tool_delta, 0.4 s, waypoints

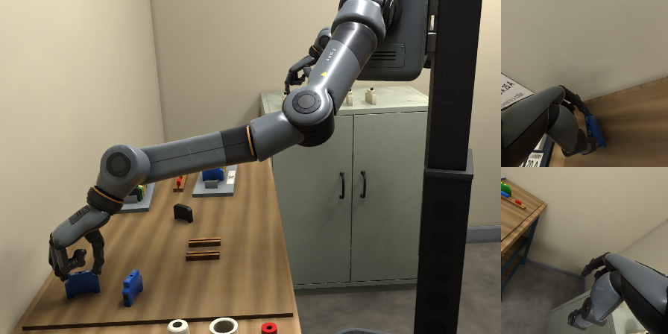R 167 374 1917, 0 100 1, -94 0 35, 47, tips 16 3 123, 27 89 125, 6 44 75, -13 40 67. L -341 485 848, -1 100 -1, 89 1 46, 27, tips 17 -15 124, 26 -72 125, 6 -44 75, -13 -40 67. Base. Camera 546, -1 33 94, 100 5 0

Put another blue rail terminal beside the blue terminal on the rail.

R500500500500500500499t500500500i500500500m500500500r500500500 L500500500500500500483t502479497i499519495m500500496r500500496 B500500500
